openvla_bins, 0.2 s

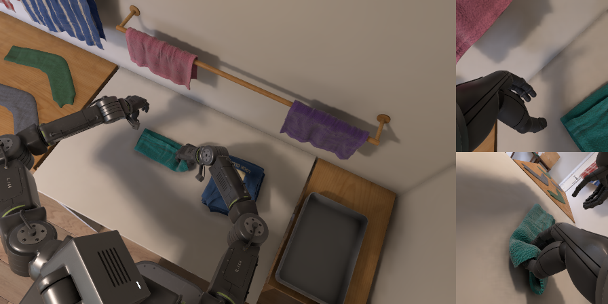R -162 40 1277, -17 38 91, -86 -50 5, 7, tips 14 34 102, 18 53 104, 3 53 104, -11 51 102, -23 52 92. L -311 -132 1229, -6 38 92, -44 82 -37, 39, tips 12 -14 105, 18 -65 105, 3 -65 105, -11 -66 102, -23 -67 92. Base. Camera 1999, 8 -42 -90

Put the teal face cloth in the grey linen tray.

127 128 128 128 128 128 0 128 129 127 128 128 128 128 128 128 128 128 128 128 127 128 128 128 128 128 128 128 124 128 128 128 128 128 128 128 128 128 128 128 128 128 128 128 128 128 128
